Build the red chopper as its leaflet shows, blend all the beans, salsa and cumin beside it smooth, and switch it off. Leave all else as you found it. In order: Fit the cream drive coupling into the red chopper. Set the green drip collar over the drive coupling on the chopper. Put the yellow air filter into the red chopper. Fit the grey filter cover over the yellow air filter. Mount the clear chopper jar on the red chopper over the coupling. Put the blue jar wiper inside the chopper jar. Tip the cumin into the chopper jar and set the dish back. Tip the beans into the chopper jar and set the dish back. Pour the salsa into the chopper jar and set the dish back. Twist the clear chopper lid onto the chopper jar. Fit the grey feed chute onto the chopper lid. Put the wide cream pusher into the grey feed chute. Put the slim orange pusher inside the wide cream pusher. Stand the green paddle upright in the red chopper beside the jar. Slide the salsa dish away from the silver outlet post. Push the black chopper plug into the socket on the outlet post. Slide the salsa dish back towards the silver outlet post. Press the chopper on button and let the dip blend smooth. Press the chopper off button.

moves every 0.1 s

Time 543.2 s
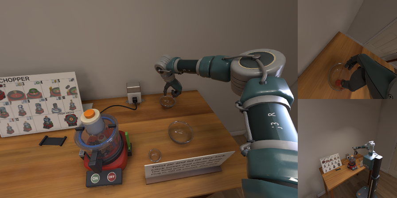C542 R531612385476597507597523511038t515520625i524573625m506573626r490540566l479539559e565537315

R530500509493487487500
R520500506496491491500
R511499503498495494500
R504499500499498497500
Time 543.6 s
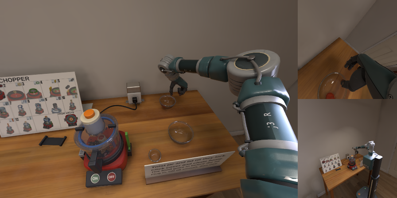C542 R541612388490599497597510523038t515520625i524573625m506573626r490540566l479539559e564537315

hold
hold
hold
hold
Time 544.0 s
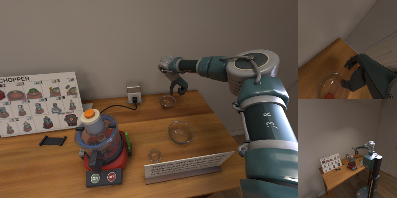C542 R541612388490599497597510523038t515520625i524573625m506573626r490540566l479539559e564537316

hold
hold
hold
hold
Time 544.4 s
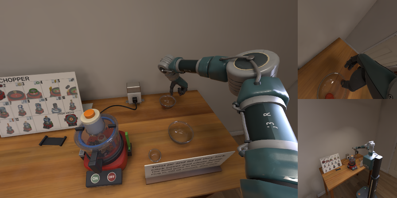C542 R541612388490599497597510523038t515520625i524573625m506573626r490540566l479539559e564537316

hold
hold
hold
hold
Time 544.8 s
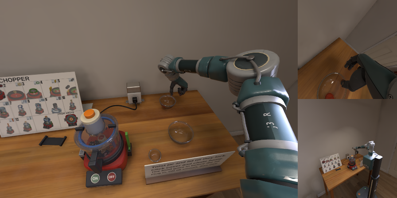C542 R541612388490599497597510523038t515520625i524573625m506573626r490540566l479539559e564537316

hold
hold
hold
R499504499
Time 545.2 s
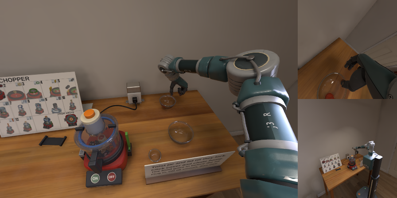C542 R541612388490599497597510523038t515520625i524573625m506573626r490540566l479539559e564537316

R499509499
R498516500
R498520500
R498522500
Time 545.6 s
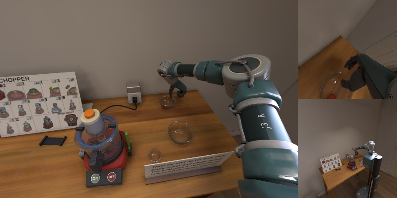C542 R541618388490599497597510523038t515520625i524573625m506573626r490540566l479539559e563541317

R498520500501499500500
R499514499
R499508499
R499503499
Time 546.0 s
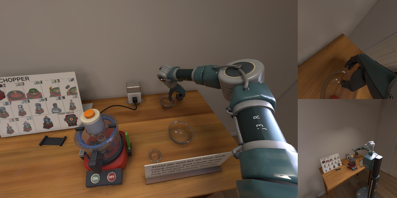C542 R541625389490599498597510524038t515520625i524573625m506573626r490540566l479539559e562544317

hold
hold
hold
Rt500505500i500495500m500494500
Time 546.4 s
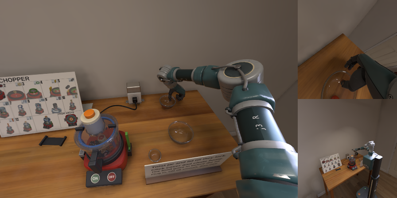C542 R541625389490599498597510524038t515520625i524573625m506573626r490540566l479539559e562544317

hold
Rt500505500i500495500m500494500
Rt500505500i500495500m500494500
Rt500505500i500495500m500494500
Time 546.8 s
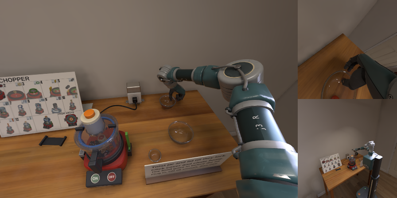C542 R541625389490599498597510524024t515527625i524566626m506565626r490540566l479539559e562544317

Rt500505500i500495500m500494500
Rt500505500i500495500m500494500
Rt500505500i500495500m500494500
Rt500505500i500494500m500494500
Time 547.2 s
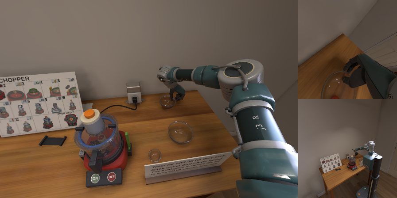C542 R541625389490599498597510524011t515533625i524560626m506557626r490540566l479539559e562544317

Rt500505500i500494500m500494500
Rt500505500i500494500m500494500
Rt500505500i500494500
Ri500495500m500500499
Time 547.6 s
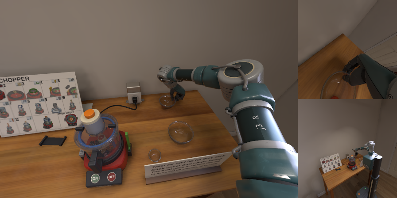C542 R541625389490599498597510524001t515537625i524553626m506552627r490540566l479539559e562544317

Rt501510497i499496498m500495497r500500499
Rt502520492i497492496m499490494r500500497l500500497
Rt503528486i496488493m498485491l501500497
Rt503526487m498485492r500500497
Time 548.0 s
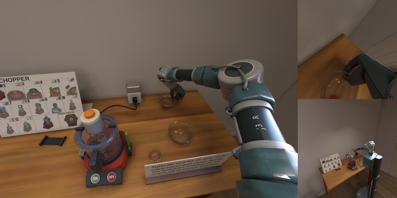C542 R541625389490599498597510524000t515540624i522552625m508552625r490540563l479539557e562544317

Rt503526488i497486494m498484492r500500497l501501498
Rl501500498
Rr500500497l500500498
Rt504527488m499486492r500500497l500500498
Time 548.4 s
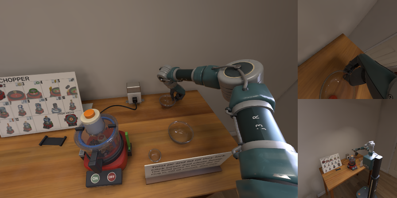C542 R541625389490599498597510524000t514539624i521552625m505551625r490540560l479539554e562544317

hold
R496497497r500501498l500501498
R491495495
R483495491
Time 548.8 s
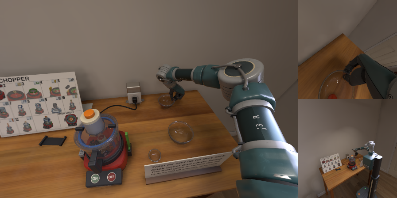C542 R539624388490599498597510524000t515539624i521552625m508550625r491541558l479540552e562544317

R477497489i499487494r499501498l500501499
R473499488
R473499487
R474500487t502528487i498488494r500502499l500501499
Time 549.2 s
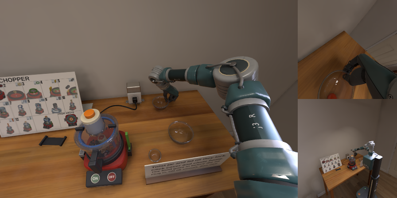C542 R532624383490599498597510523000t516539624i524552625m508550625r490542556l478541551e561543318

R475500488
R480501490
R486503493i496490496m497486492
R493503496
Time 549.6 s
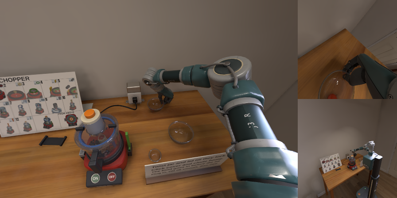C542 R525625380490599498597510523000t516539624i525552625m506551625r490543556l478542551e558543319

hold
Ri496487494m500486492
hold
hold
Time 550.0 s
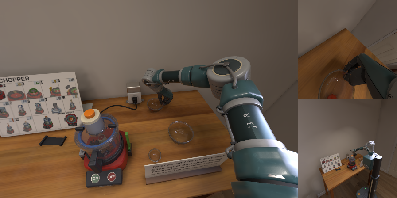C542 R525626380490599498597510523000t515539624i523553625m504551625r490543556l478542551e557544319

Rt502518493i498491497m501491495
Rt500504499i500498499m500498499
Rt500499500i500501500m500501500
Rt500499500i500502500m499501500
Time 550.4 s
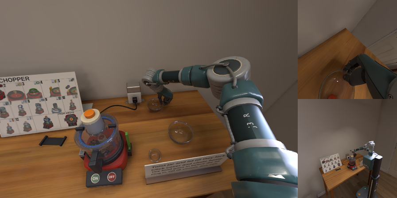C542 R525626380490599498597510523001t515538624i524554626m505552626r490543556l478542551e557544319

Rt500499500i500502500m499502500
Rt500498500i500502500m499502500
Rt500493500i500506500m500509500r500499502l500499501
Rt500488500i500512500m501514500r500496504l501497503
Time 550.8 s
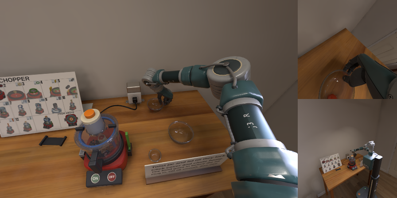C542 R525626380490599498597510523010t514533624i524558626m504558626r490543557l478542551e557544319

Rt500485500i500515500m502517500r500499505l501498506
Rt500490500r500499503l500499504
Rm501506499r500501505l500500502
Rl500500502
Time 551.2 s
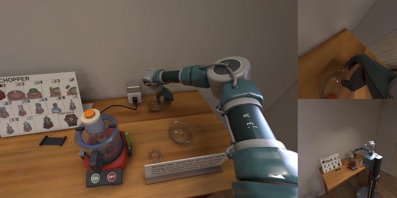C542 R525626380490599498597510523035t514522624i524572626m506572625r490541562l478540556e557544319

hold
Rm501500500r500500502
Rl500500502
hold
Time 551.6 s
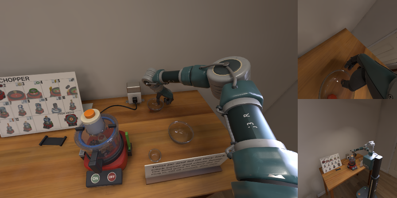C542 R525626380490599498597510523036t514521624i524572626m506572625r490541565l478540558e557544319

Rr500499501
Rl501500501
hold
hold
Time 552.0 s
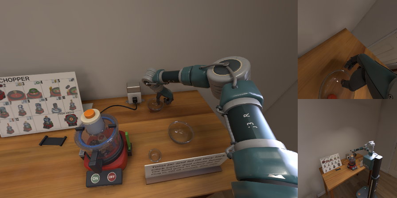C542 R525626380490599498597510523036t514521624i524572626m507572625r490540566l479540559e557544319

hold
R499494499
R499487498
R499476497
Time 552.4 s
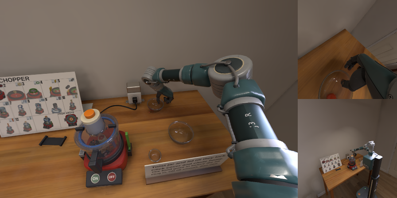C542 R525623380490599498597510523036t514521624i524572626m507572625r490540566l479540559e558543318

R501468494501501500500e504481496
R503464485504502500500
R506464473507504499500
R509465462510505498500
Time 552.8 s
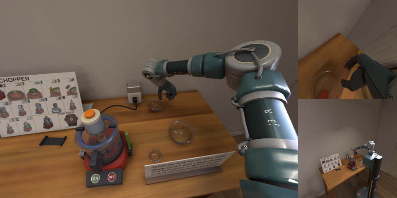C542 R523609374491599505597508521036t514521624i524572626m507572625r490540566l479540559e560534316

R511466455511507498500
R511467451512507498500
R510468451512507498500
R509471456511506498500e519478480
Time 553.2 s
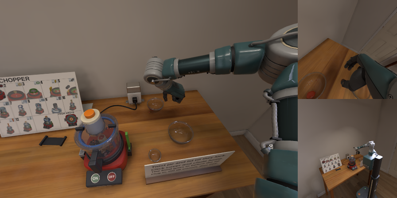C542 R534597356494597522599503514036t514521624i524572626m507572625r490540566l479540559e579524308

R508476462509506498500
R505482472507504498500
R503489482504503499500
R501495492
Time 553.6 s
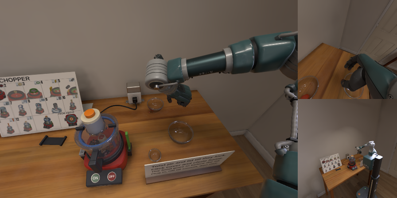C542 R533589346497595531600500507036t514521624i524572626m507572625r490540566l479540559e579517302

hold
R499499499
hold
hold
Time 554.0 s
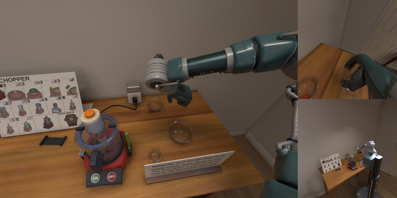C542 R530588346497595531600500508036t514521624i524572626m507572625r490540566l479540559e577516302

B497502500
B490508500
B480518500
B469528500
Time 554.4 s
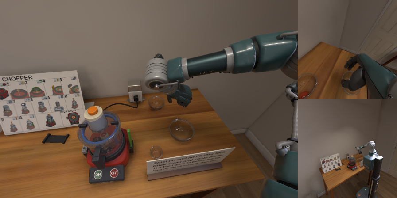C543 R529590342497595530600501509036t514521624i524572626m507572625r490540566l479540559e576517299

R496498495501500499500 B460536500
B454541500
B451543500
B450544500
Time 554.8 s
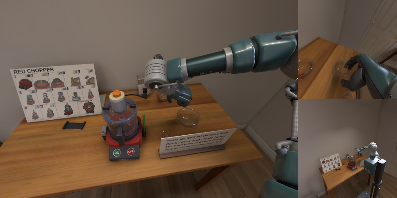C541 R535586348498595531600500508036t514521624i524572626m507572625r490540566l479540559e582513305

B452542501
B457538501
B464531500
B473524500
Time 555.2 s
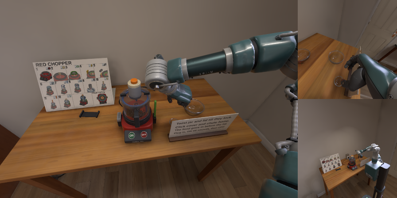C542 R532589346498595531600500508036t514521624i524572626m507572625r490540566l479540559e579517302

B484514500
hold
hold
hold
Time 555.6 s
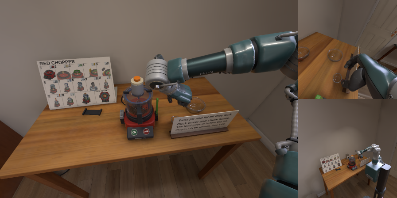C543 R536593348498595531600500506036t514521624i524572626m507572625r490540566l479540559e581521303

hold
hold
hold
hold
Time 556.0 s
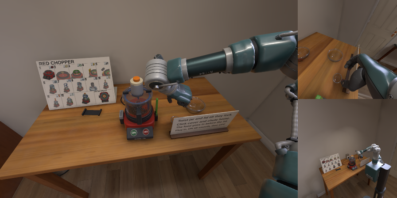C542 R533591346498595531600500508036t514521624i524572626m507572625r490540566l479540559e580519303

hold
hold
hold
hold
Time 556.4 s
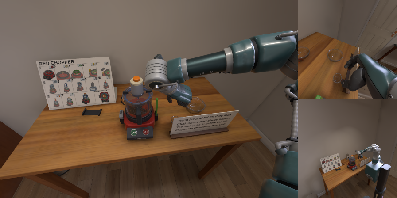C542 R533591346498595531600500508036t514521624i524572626m507572625r490540566l479540559e580519302

hold
hold
hold
hold
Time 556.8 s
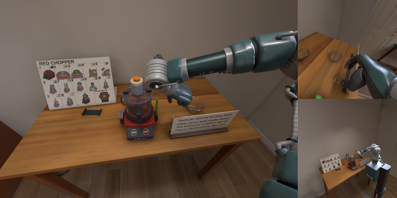C542 R533591346498595531600500508036t514521624i524572626m507572625r490540566l479540559e580519302

hold
hold
hold
hold
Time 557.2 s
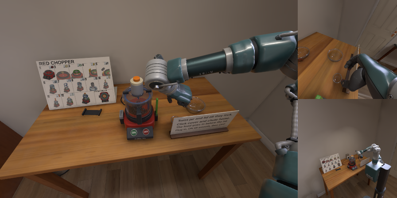C542 R533591346498595531600500508036t514521624i524572626m507572625r490540566l479540559e580519302

hold
hold
hold
hold
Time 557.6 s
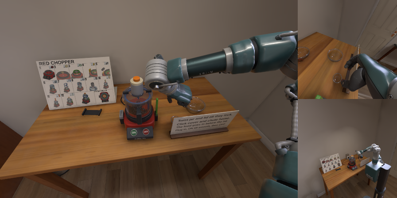C542 R533591346498595531600500508036t514521624i524572626m507572625r490540566l479540559e580519302

hold
hold
Rt504501500i500504500m500501500
Rt527514498i501519500m500511502r500500502l500499501
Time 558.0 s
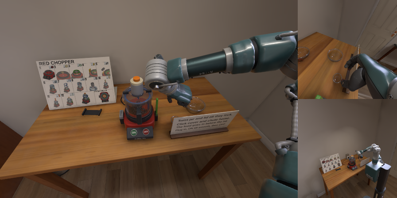C542 R533591346498595531600500508037t517522625i524574626m507573625r490540566l479540560e580519302

Rt548535487i502541494m500533503r498507531l500499513
Rt548554470i503558479m499564489r494546554l494517538
Rt524563457i502551472m498565478r489590538l483559539
Rt496552460i501529479m498545476r492593503l480578515
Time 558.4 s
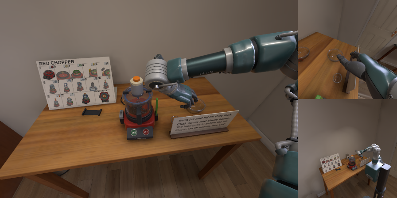C542 R533591346498595531600500508041t573582589i527636604m505642613r481603621l468573605e580519302

Rt485531476i500511489r499558482l485565489
Rt491510493i499498502m499500500r502519487l495526487
Rt498495505i494482516m499479514r502502499l500505496
Rt495480512i491450528m499433519r503460517l502485509
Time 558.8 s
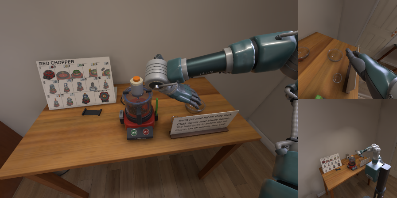C542 R533591346498595531600500508021t559598579i523631609m504637616r482637605l460616591e580519302

Rt484467512i493420522m501404487r506415502l510444509
Rt471457503i497426509m502419459r507410466l517425482
Rt471463494i499455498m504459456r505445449l514441461
Rt479474493i500482496r502483461l511476464
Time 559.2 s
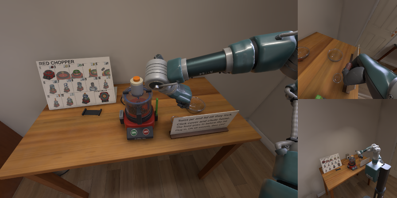C542 R533591346498595531600500508000t530553585i517550625m506544582r490541575l476539571e580519302

Rt490489496m500497492
Rt495497496m500500494r500499495l501500494
Rt499500498
Rt499500498m500501497l500501497
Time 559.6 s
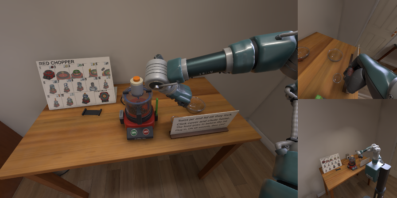C542 R533591346498595531600500508000t523544583i518547624m506543575r490540567l478538561e580519302

Rt499500498
hold
Rt499501498
Ri500502501
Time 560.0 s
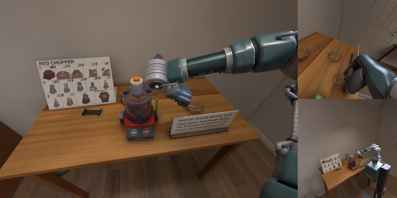C542 R533591346498595531600500508000t522543582i518546624m506543575r490540567l478539560e580519302

hold
Rt499501499
Ri499501500
hold
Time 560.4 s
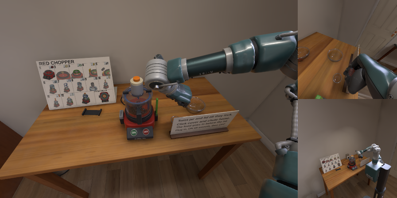C542 R533591346498595531600500508000t521544580i517547624m506543575r490540567l478539560e580519302

hold
hold
hold
Ri500502501
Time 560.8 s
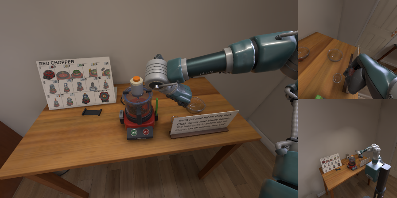C542 R533591346498595531600500508000t521544580i518546624m506543575r490540567l478539560e580519302

hold
hold
hold
hold
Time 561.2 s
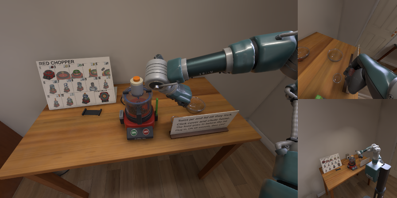C542 R533591346498595531600500508000t521544580i518548624m506543575r490540567l478539560e580519302

hold
hold
hold
hold
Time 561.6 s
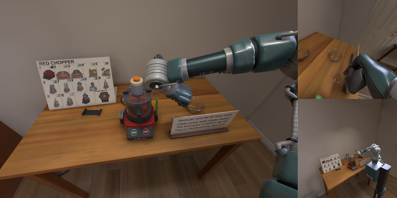C542 R533591346498595531600500508000t521544580i518548624m506543575r490540567l478539560e580519302

hold
hold
hold
hold
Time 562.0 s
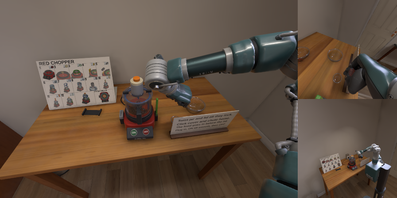C542 R533591346498595531600500508000t521544580i518548624m506543575r490540567l478539560e580519302

hold
hold
hold
hold
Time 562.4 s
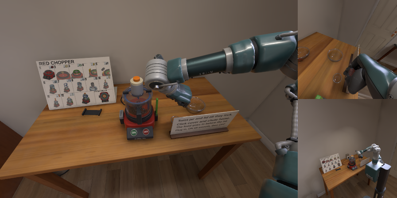C542 R533591346498595531600500508000t521544580i518548624m506543575r490540567l478539560e580519302

hold
hold
hold
hold
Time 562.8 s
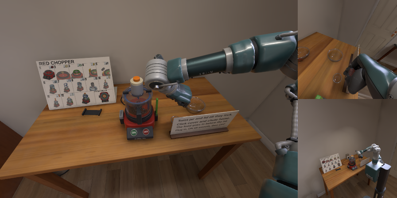C542 R533591346498595531600500508000t521544580i518548624m506543575r490540567l478539560e580519302

hold
hold
hold
hold
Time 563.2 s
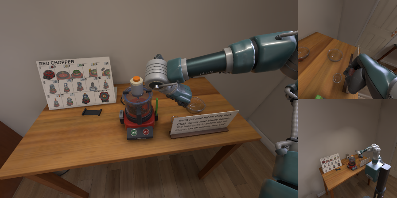C542 R533591346498595531600500508000t521544580i518548624m506543575r490540567l478539560e580519302

R495500493502500500500
R491501486505500500500
R483503474510500501500
R477504466513500501500
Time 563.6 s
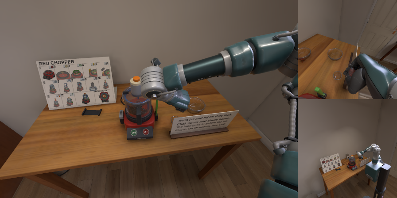C542 R529592340497592540600500508000t521544580i518548625m506543575r490540567l478539560e578518303

R473506459515500501500
R471507458516500501500e458487510
R470510461516500502500e444482508
R470511466516500502500e434484505
